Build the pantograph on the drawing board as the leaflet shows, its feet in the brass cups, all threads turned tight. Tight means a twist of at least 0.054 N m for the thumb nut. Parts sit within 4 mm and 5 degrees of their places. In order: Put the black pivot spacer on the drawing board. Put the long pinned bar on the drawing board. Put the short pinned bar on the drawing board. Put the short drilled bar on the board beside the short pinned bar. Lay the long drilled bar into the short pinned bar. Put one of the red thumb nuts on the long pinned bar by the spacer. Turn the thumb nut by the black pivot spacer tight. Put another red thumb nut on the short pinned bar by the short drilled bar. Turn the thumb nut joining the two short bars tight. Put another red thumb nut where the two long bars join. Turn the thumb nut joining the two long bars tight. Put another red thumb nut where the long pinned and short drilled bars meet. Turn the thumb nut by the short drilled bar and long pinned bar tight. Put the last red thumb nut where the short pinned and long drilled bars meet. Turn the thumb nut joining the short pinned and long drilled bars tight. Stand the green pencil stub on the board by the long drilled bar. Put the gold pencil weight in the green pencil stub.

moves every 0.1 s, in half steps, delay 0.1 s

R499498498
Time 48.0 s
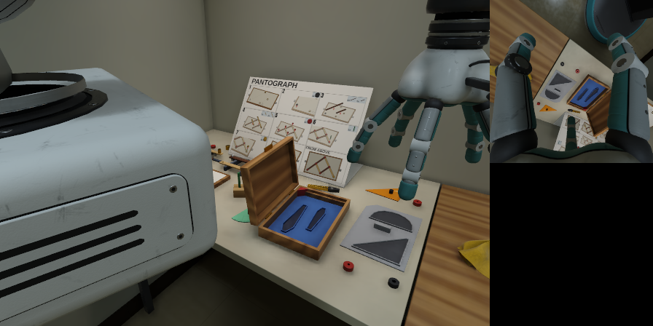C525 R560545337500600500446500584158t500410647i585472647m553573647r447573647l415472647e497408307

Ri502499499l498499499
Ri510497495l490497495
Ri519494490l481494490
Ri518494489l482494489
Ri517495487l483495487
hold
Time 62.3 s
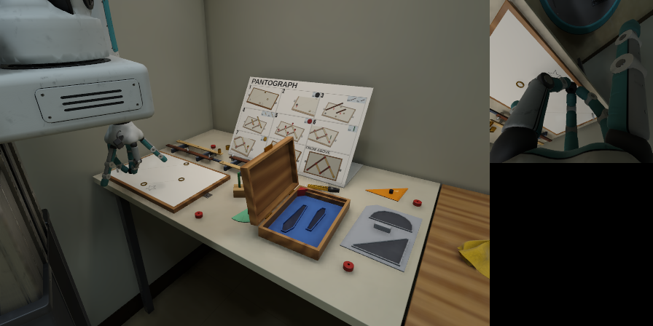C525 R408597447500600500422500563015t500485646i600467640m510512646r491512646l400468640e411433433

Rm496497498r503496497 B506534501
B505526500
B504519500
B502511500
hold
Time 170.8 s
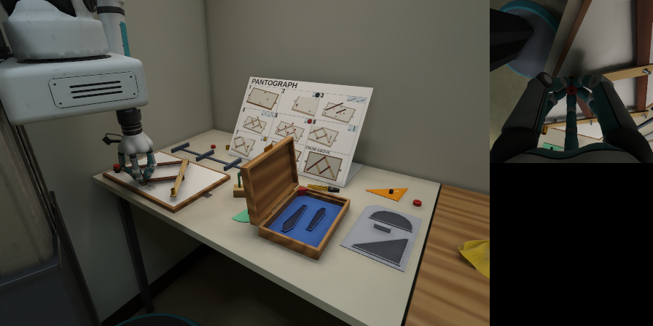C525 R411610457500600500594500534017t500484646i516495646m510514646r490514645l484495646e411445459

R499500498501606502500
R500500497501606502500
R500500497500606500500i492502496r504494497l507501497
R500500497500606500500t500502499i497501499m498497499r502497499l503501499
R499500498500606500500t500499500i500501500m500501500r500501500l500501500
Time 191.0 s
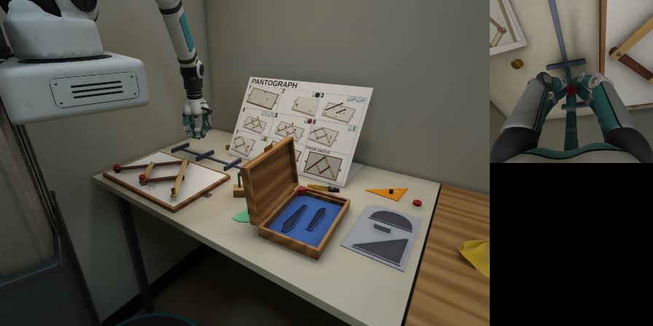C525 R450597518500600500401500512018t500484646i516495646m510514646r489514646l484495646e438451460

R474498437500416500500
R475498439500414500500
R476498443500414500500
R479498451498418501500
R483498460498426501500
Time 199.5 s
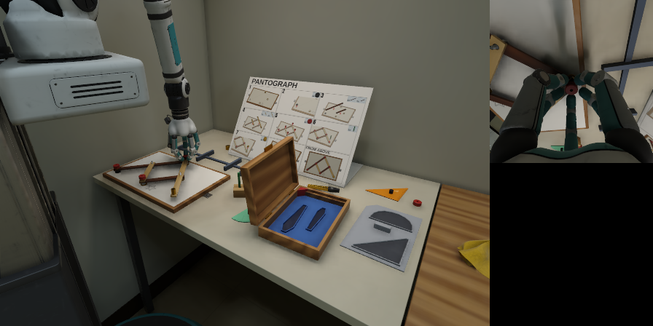C525 R440609495500600500600500493027t500479646i520494646m513517646r487517646l480493646e434451461

R499498498500394500500
R499498498500394500500
R500498497500394500500
R500498497500394500500
R500498497500394500500
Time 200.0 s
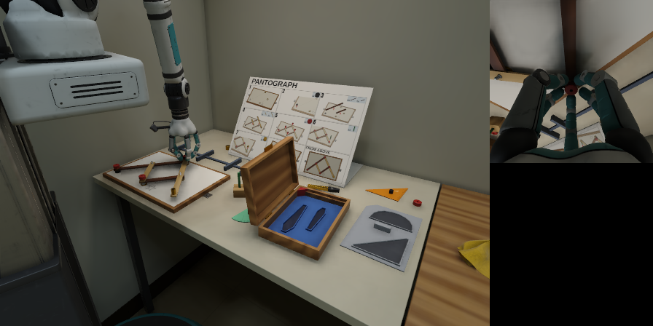C525 R440609495500600500561500579027t500479646i520494646m513517646r487517646l480493646e434451461

R499498498500394500500
R499498498500394500500
R500498497500394500500
R500498497500396500500
R500498497500396500500
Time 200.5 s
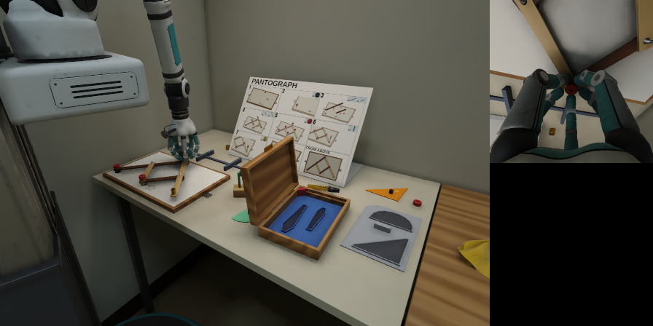C525 R440609495500600500468500595027t500479646i520494646m513517646r487517646l480493646e434451461

R499498498500394500500
R499498498500394500500
R498498497500394500500
R499498496500394500500
R500498497500394500500
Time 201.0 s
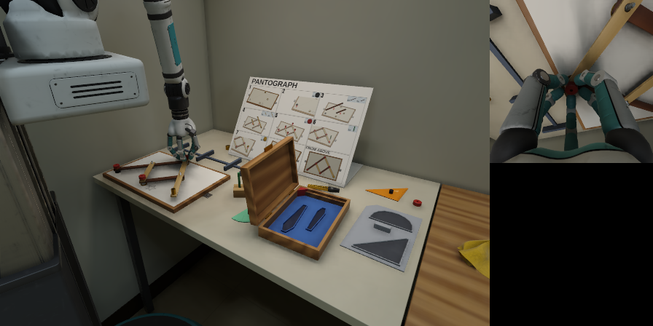C525 R440610495500600500403500526027t500479646i520494646m513517646r487517646l480493646e434451461

R500498497500394500500
R499498498500394500500
R499498498500394500500
R500498497500394500500t500504500i497501500m498497500r502497500l504501500
R500498497500396500500i496501500
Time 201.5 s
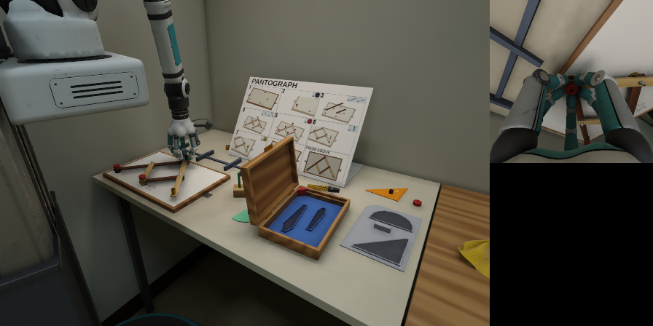C525 R440610495500600500425500433027t500479646i520494646m513517646r487517646l480493646e434451461

R500498497500426500500t500504500m498497500r503497500l504501500
R499498498500468500500t500504500i496501500m497497500r503497500l505502500
Rt500504500i496501500m497497500r503497500
Rt500501499i498501498m499498498r502498498l503501498
R499498496t500504497i493502496m496494496r504494496l507502496
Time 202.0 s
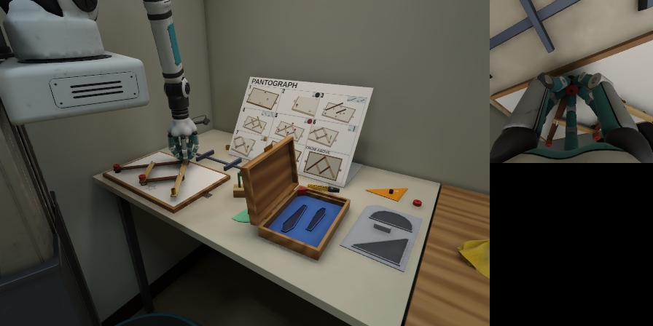C525 R440609496500600499460500408019t500483647i517495647m510515647r489514647l484494648e434451461

R499500496501530502500t500506496i491503494m495492494r505493494l509503494
R500498497503574500500i492503496m495493496r505493496l508503495
R500498497500600500500i492503496
R499498498500606500500
R499500498500606500500
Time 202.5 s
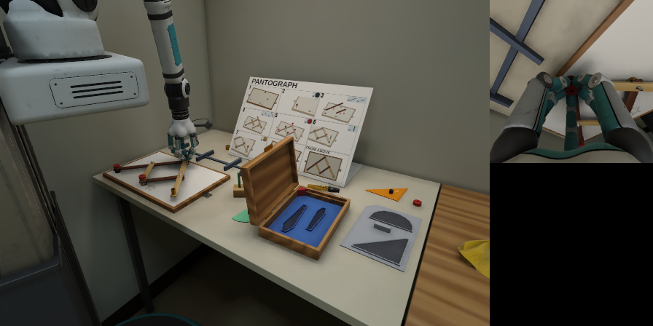C525 R440610495500600500418500443018t500484646i516495646m510514646r490514646l485495646e435451461

R499498498500606500500
R500498497500606500500
R500498497500606500500
R500498497500606500500
R499498498500606500500
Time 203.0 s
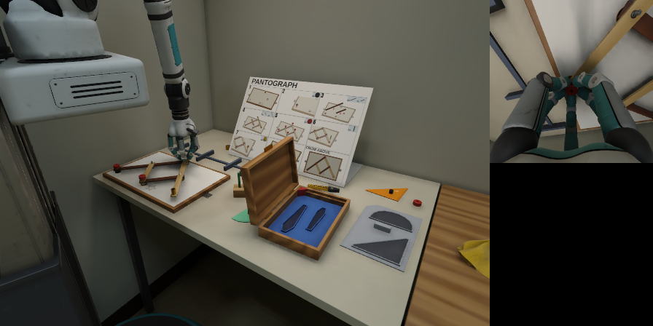C525 R440610495500600500407500537018t500484646i516495646m510514646r490514646l485495646e435451461

R499498498500606500500
R499498498500606500500
R500498497500606500500
R500498497500606500500
R500498497500606500500
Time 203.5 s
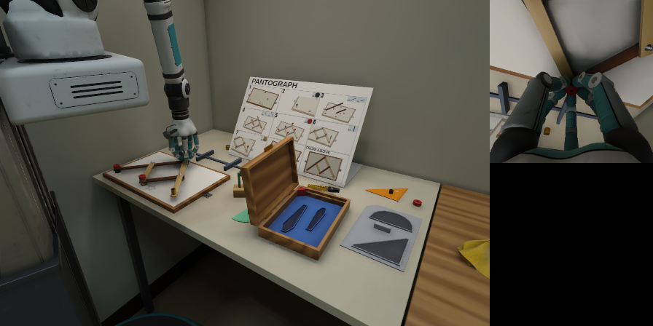C525 R440610495500600500479500598018t500484646i516495646m510514646r490514646l485495646e435451461

R499498498500606500500
R499500498500606500500
R500500497500606500500
R500498497500606500500
R500498497500606500500
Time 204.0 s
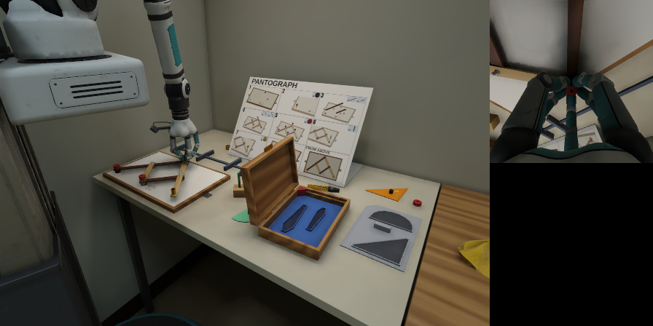C525 R440610495500600500570500571017t500484646i516495646m510514646r490513646l485495646e435451461

R500498497500606500500
R500500497502606499500
R500500497502606499500i492504496l507502497
R499498498500606500500
R500498497500606500500
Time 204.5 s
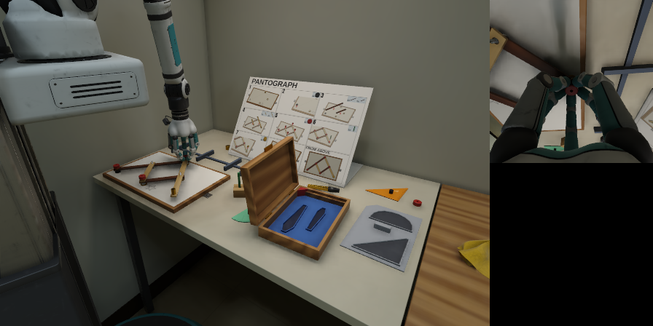C525 R440610495500600500598500481017t500483646i516495646m510514646r490513646l484494646e434451461

R500500497500606500500
R500500497500606500500
R500500497500606500500t500503499i496502498m498496498r503497498l505501498
R499500498500606500500t500501500i499500500m500499500r500499500l501500500
R499500498500590500500t500499500i501500500m500501500r500501500l499500500
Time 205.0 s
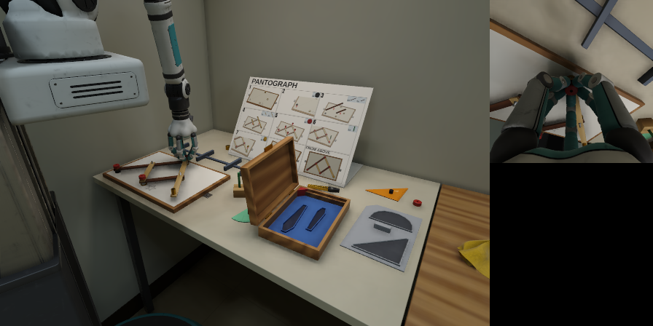C525 R440610495500600500538500408018t500483646i516495646m510514646r489513646l484494647e435451461

R499500496502548499500i501500500m500501500r500501500
R499500496502514499500t500499500m500501500r499501500l499500500
Rt500499500i501500500m501501500l499499500
Rt500497500i503499500m502502500r498502500l497499500
hold
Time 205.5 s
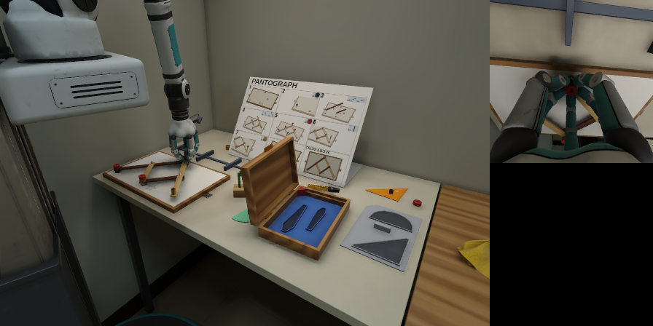C525 R440610495500600500507500400022t500481646i518494646m511515646r488515647l482494647e435451461

Rm501501500
R499496498500472500500
R499496498500430500500t500499500m500501500r500501500l499500500
R499496498500404500500
R500496497500396500500r500501500
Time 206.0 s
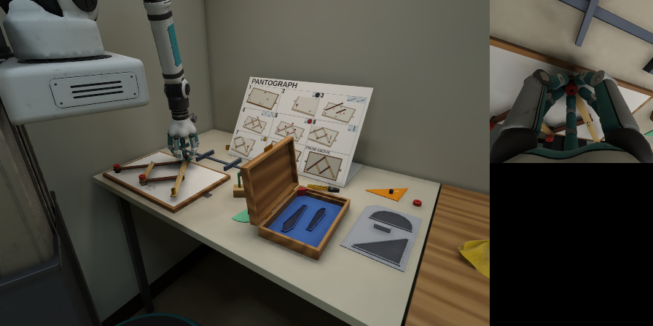C525 R440610495500600500540500408026t500479646i520493646m512517646r487517646l480493647e434451461

R500496497500394500500
R500496497500394500500i501500500m501500500
R500496497500394500500
R499498498500394500500
R499498498500394500500
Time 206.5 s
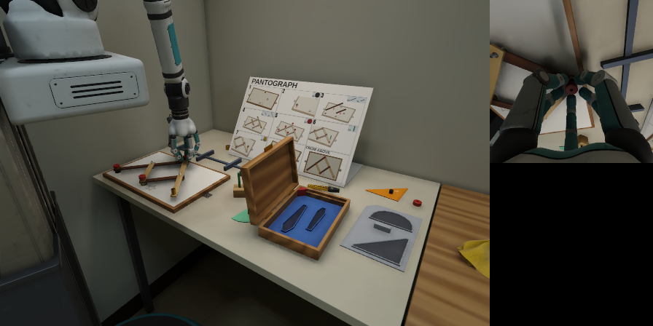C525 R440609495500600500598500482027t500478646i521493646m513517646r487518647l479493647e434451461

R500498497500394500500
R500498497500394500500
R500498497500394500500
R499498498500394500500
R499498498500394500500
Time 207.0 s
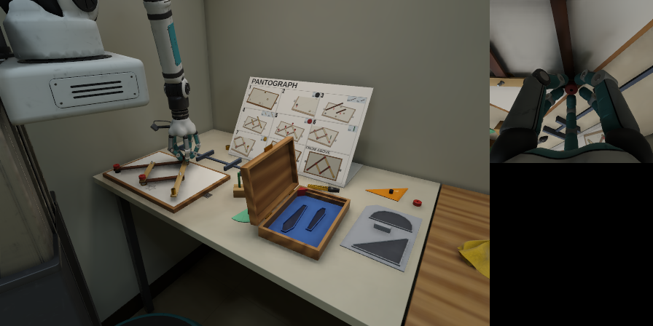C525 R440609495500600500569500572028t500478646i521493646m513517646r487518647l479493647e434451461

R499498498500394500500
R500498497500394500500
R500498497500394500500
R500498497500394500500
R499498498500394500500
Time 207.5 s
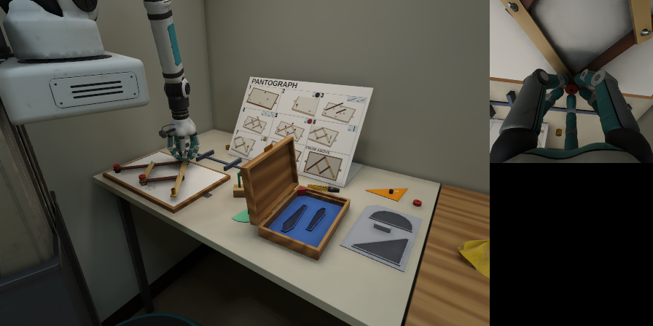C525 R440609495500600500477500597028t500478646i521493646m513517646r487518647l479493647e435451461

R498498497500394500500
R498498497500394500500
R500498497500394500500
R500498497500394500500
R500498497500394500500
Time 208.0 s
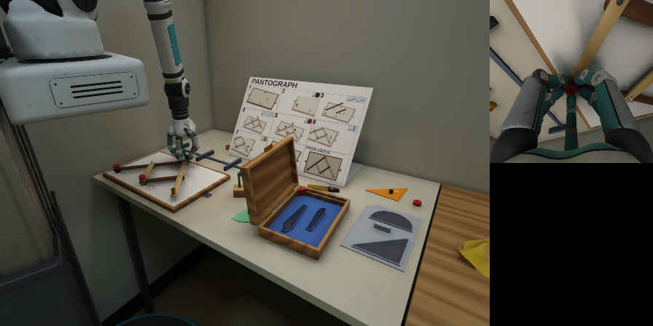C525 R440610495500600500406500535028t500478646i521493646m513517646r487518647l479493647e435451461

R499498498500394500500
R499498498500394500500
R500498497500394500500
R500498497502394499500t500502500i498501500m498499500r502498500l503501500
R500498497501394502500t500504500i495501500m497497500r503496500l505502500
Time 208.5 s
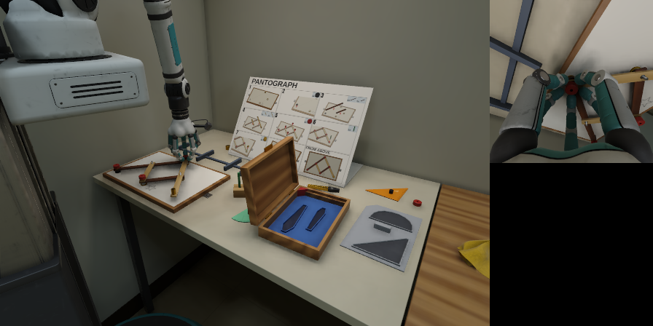C525 R440610495500600499419500441027t500478646i521493646m513517646r487518647l479493647e434451461

R498496497500408500500t500504500l505502500
R499498498500448500500t500504500i495501500m497496500r503496500l505502500
R499498498500482500500t500504500i496502500m497496500r503496500
R500498497t500502499i496501498m498497498r502497498l505502497
Rt500504497i492502495m496493495r505493495l509503494
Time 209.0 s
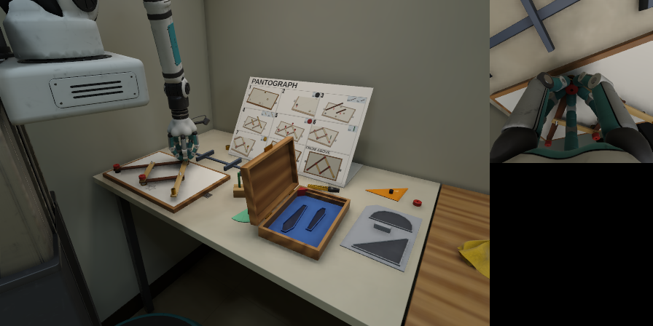C525 R440609495500600500461500408019t500483647i517495648m510515647r490514648l484495648e434451461

R500500497500514500500t500505496i491503494m495492494r506492493l510504493
R500498497502554499500r506493495l509503495
R500498497502590499500m495494496
R500498497500604500500i492503496r505493496
R500500497500606500500
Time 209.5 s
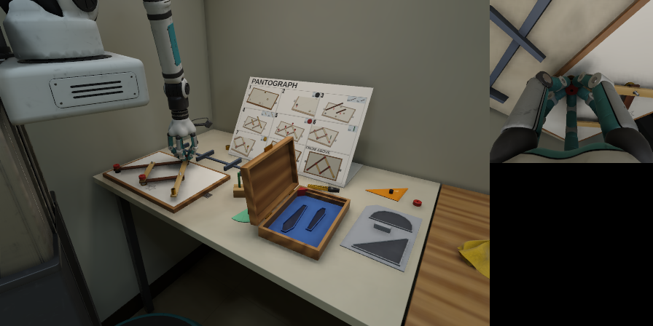C525 R440610495500600500424500435017t500483645i516494646m510514646r491514646l485495646e434451461

R499500498500606500500
R499498498500606500500
R500498497500606500500
R500498497502606499500
R499498496502606499500
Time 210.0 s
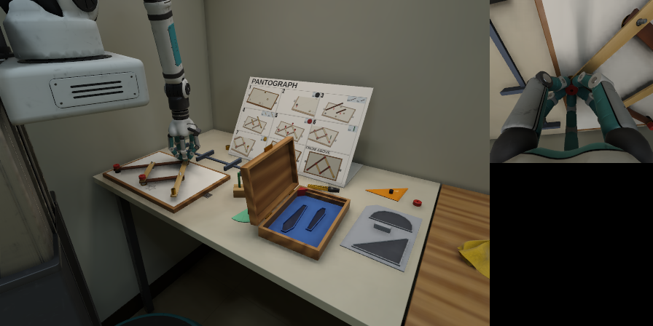C525 R440610495500600500404500527018t500483645i516494646m510514646r490514646l485495646e435451461

R498498497500606500500
R499498498500606500500
R500498497500606500500
R500498497500606500500
R500498497500606500500
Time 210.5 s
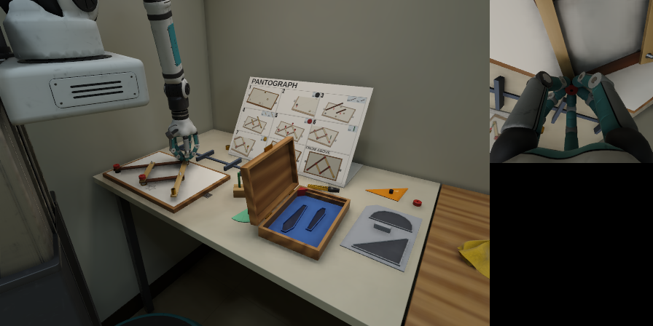C525 R440610495500600500470500595018t500483645i516494646m510514646r490514646l485495646e434451461

R499498498500606500500
R499498498500606500500
R500500497502606499500
R500500497502606499500r504492495
R499498498500606500500
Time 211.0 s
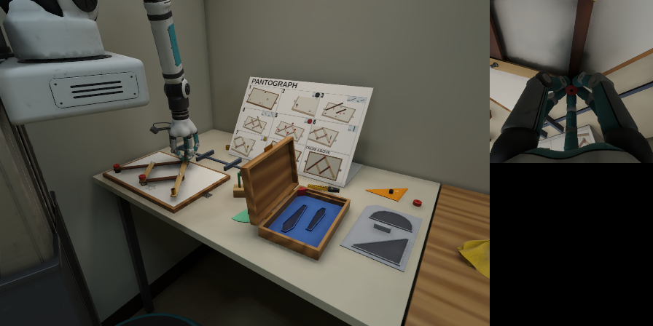C525 R440610495501600500563500578017t500483645i516494646m510514646r490513646l485495646e434451461

R499498498500606500500
R500498497500606500500
R500498497502606499500
R500500497502606499500
R499498498500606500500
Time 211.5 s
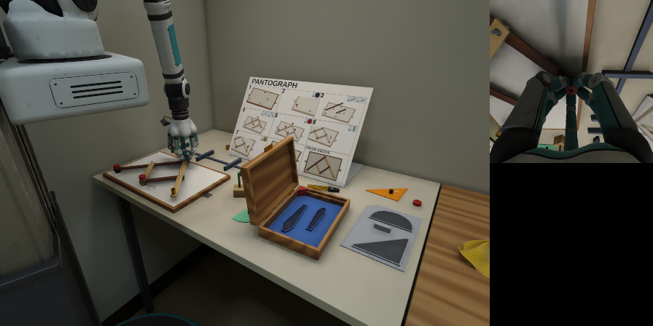C525 R440610495500600500600499490017t500483646i516494646m510514646r490513646l485495646e434451461

R499498498500606500500
R500500497502606499500t500505498r504493496
R500500497502606499500t500504498i493502496m496496497r503495497l507502496
R500498497500606500500t500501499i497501499m499498499r501498499l503501499
R500498497500602500500t500499500i501500500m501500500r500501500l499500500
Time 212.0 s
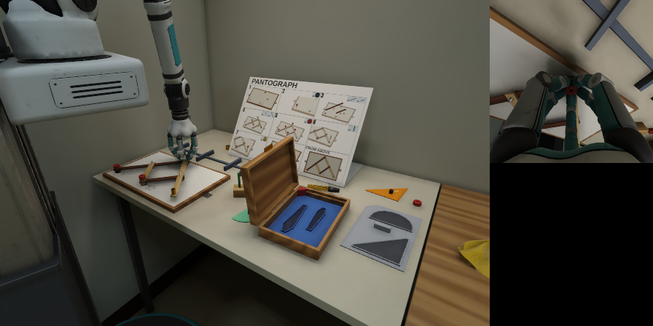C525 R440610495500600500547500412018t500483646i516494646m510514646r490513646l484494646e434451461

R499500498500570500500m501500500
R499500498502530499500t500499500i501500500m501501500r500501500
Rt500499500i501500500r499500500l499499500
Rt500498500i502499500m501502500r498501500l498499500
Rt500499500
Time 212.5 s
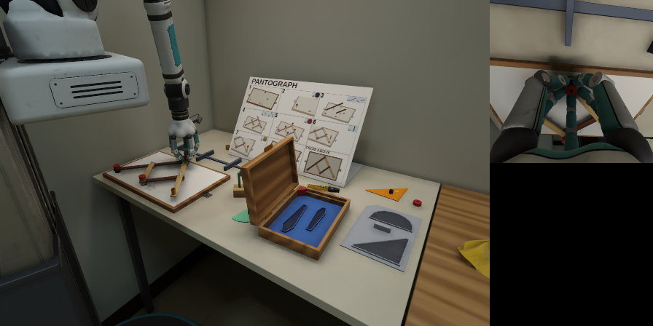C525 R440610495500600500507500400022t500481646i518494646m511515646r489515646l482494647e434451461

hold
R500496497500490500500t500499500i502500500m501501500r499502500l498499500
R499496496500454500500m501501500
R499496496500418500500t500498501l498500500
R499496498500402500500l499500500
R500496500500400500500m500501501
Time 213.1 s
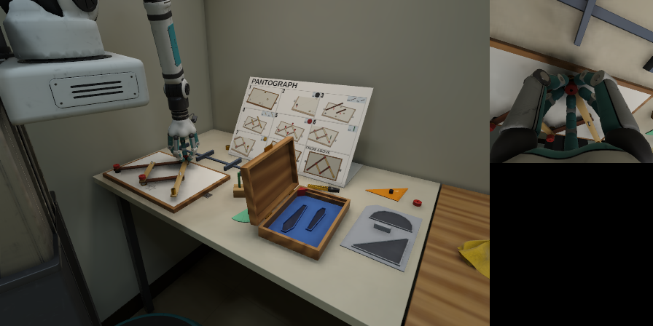C525 R440610495501600500538500408026t500479646i520493646m513517646r487517646l480493647e434451461

R499496498500402500500
R500498497500402500500
R500498497500400500500
R500498497498400501500
R499498498498400501500
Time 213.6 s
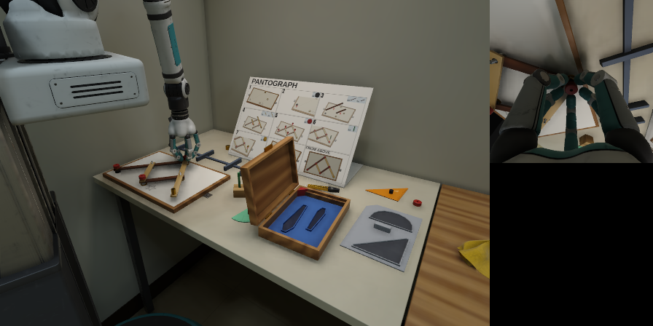C525 R440610495501600500597500475028t500478647i520493646m513518647r487517646l479493647e434451461

R499498498500400500500
R499498496500400500500
R499498496500400500500t500502500i499501500m499498500r501499500l502501500
R500498497500400500500t500505500i496502500m497495500r503497500l505502500
R499498498500410500500t500505500
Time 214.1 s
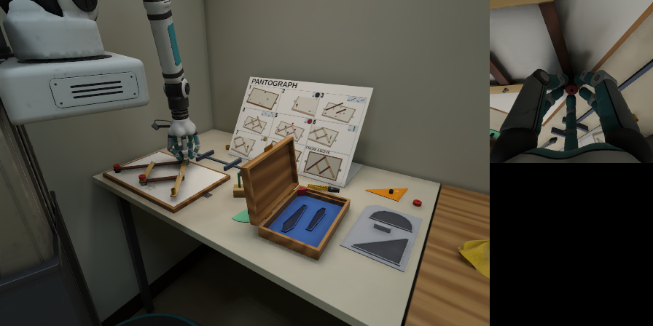C525 R440610495500600500578500563027t500478647i520493646m513518647r487517646l479493647e434451461

R499498498500446500500t500505500i495501500m496495500r503497500l505502500
Rt500502500i495501500m499499499r503496500l504501500
R500498497t500503498i497501498m497496497r502497498l505501497
Rt500506496i493502495m495492494r505494495l509503494
Rt500507496i491503494m494490494r505493495l510504494
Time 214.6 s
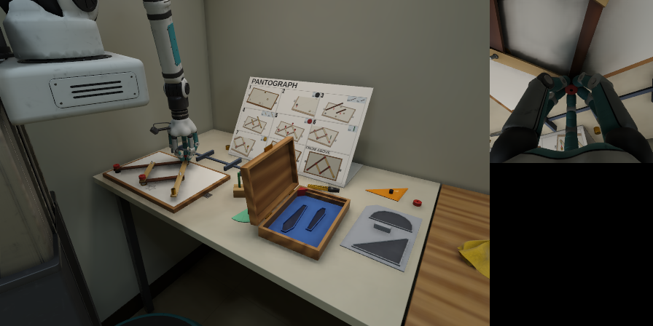C525 R440610495501600500545500589019t500483647i516495647m510514647r490514647l484494648e434451461

Rm494491495l509503495
R499498498501526502500m494491495r505493496l510504495
R499498498501566502500t500507496i491503495
R500500497500592500500r505493495
R500500497500600500500m493491494l510503494
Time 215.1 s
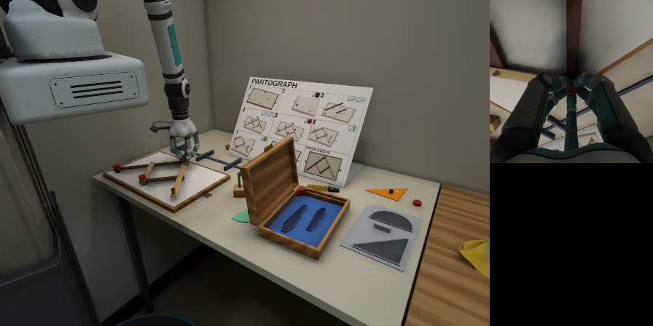C525 R440610495500600500571500571017t500484646i516495646m510513647r491514646l484495646e435451461

R500498497500600500500
R500498497500600500500
R499498498500600500500
R499498498500602500500
R500498497500594500500
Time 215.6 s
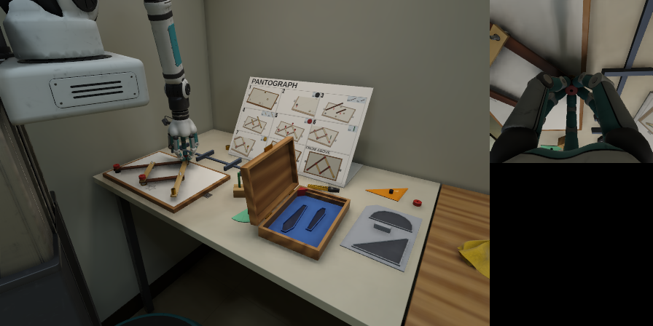C525 R440610495500600500599500485017t500484646i516495646m510513646r491514645l484495646e435451461

R500498497502580499500
R500498497502572499500r503492496l511501495
R499498498500570500500
R499498498500572500500
R500498497500572500500i492506495m491493495r502491496l511500495
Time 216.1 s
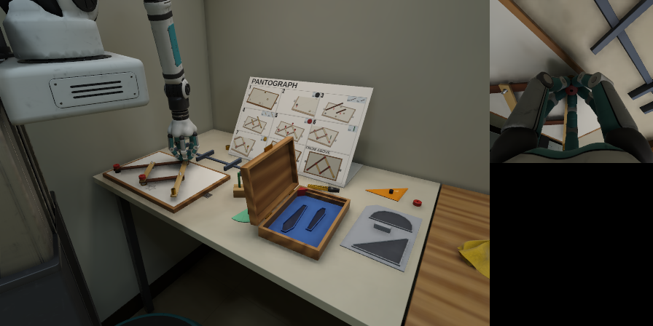C525 R440610495500600500564500423017t500484646i515493646m512512646r492515645l484496646e435451461

R500498497500570500500
R500498497500570500500i493510495m487496495r500489496l512496495
R499498498500552500500i495512496r499488496l513493495
R499498498500526500500m486498495r498488496l513492494
hold
